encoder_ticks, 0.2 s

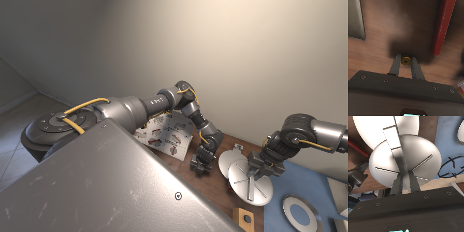R joints 94 16 -118 102 -69 17 -20, 416 -161 171, -33 -8 -94, 24 -97 0, 18. L joints 72 4 -121 99 -57 -13 20, 332 44 14, -16 -5 -98, 30 -95 0, 27. Torso joints 907. Base. Camera 110 46 747, 49 38 -78, 62 -79 0
3116,2229,700,3210,1264,2241,1822,18,2864,2092,670,3171,1403,1895,2279,27,907,0,0,2048

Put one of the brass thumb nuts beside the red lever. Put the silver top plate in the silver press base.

3095,2189,686,3116,1268,2259,1775,0,2863,2092,670,3170,1404,1896,2277,42,907,0,0,2048
